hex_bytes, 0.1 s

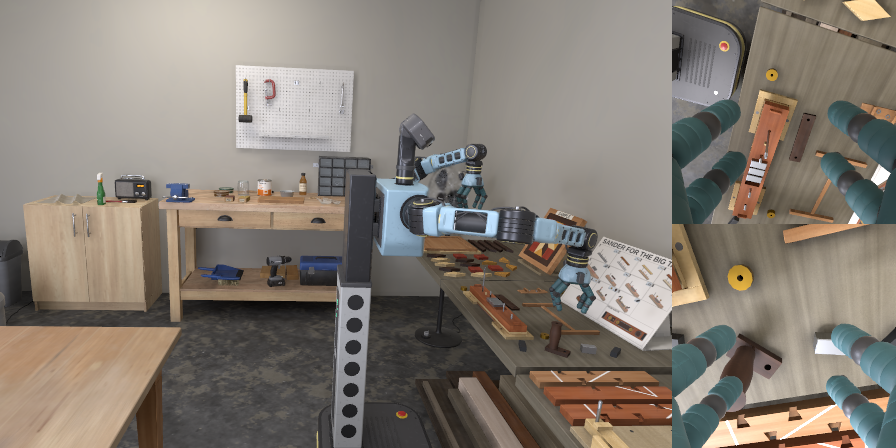R 753 529 1371, -1 100 1, 99 1 -13, 56, tips 19 -36 131, 19 36 131, -19 36 131, -19 -36 131. L 569 312 1898, 0 100 0, 94 0 35, 51, tips 19 33 131, 19 -34 131, -19 -33 131, -19 33 131. Base. Camera 660, 1 21 98, 100 -4 0

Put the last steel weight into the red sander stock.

7738908A77F78008297F08008008008008008008008008008008008008008008008008008008BE800800800800800800800800800800800800800800800
